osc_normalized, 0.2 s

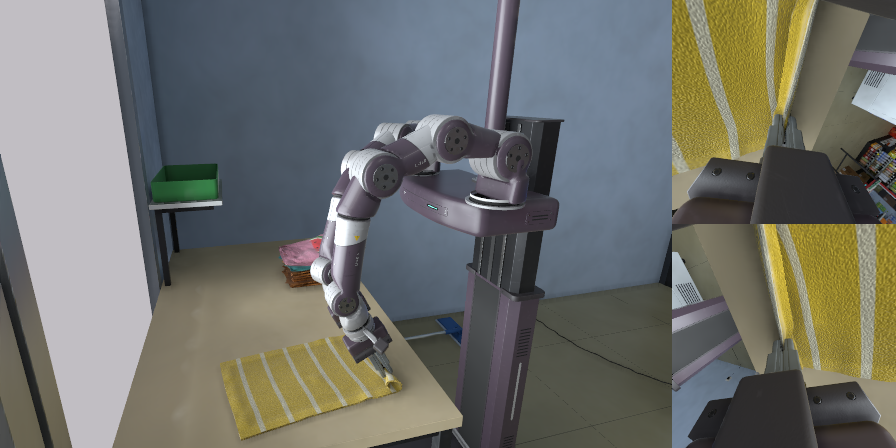R 328 68 30, -46 -3 -89, 89 -1 -46, 4. L 332 217 29, -46 0 -89, -89 0 46, 7. Base. Camera 665 966 639, -26 -92 -30, -96 28 0

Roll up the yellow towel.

[-0.007, -0.006, 0.002, 0.000, 0.000, 0.000, 0.90, -0.004, 0.001, 0.000, 0.000, 0.000, 0.000, 0.88, 0.000, 0.000, 0.000]
